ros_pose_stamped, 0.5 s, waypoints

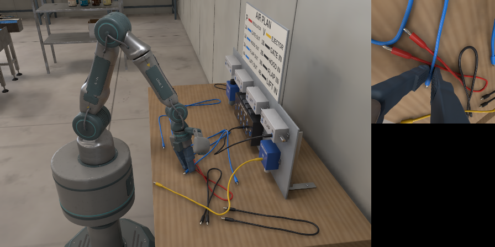R 437 -118 814, 22 -20 -95, 69 -66 30, 11. Base. Camera 414 -1222 1663, 0 87 -50, 100 -1 -1
pose: {position: {x: 0.4373, y: -0.1185, z: 0.8138}, orientation: {x: 0.909, y: 0.388, z: 0.062, w: 0.137}}
gripper: {position: 0.0105}
base: {forward: 0.0000, left: 0.0000, turn_left: 0.000}

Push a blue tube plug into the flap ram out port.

pose: {position: {x: 0.4359, y: -0.1169, z: 0.8120}, orientation: {x: 0.906, y: 0.388, z: 0.068, w: 0.153}}
base: {forward: -0.0001, left: 0.0000, turn_left: 0.000}
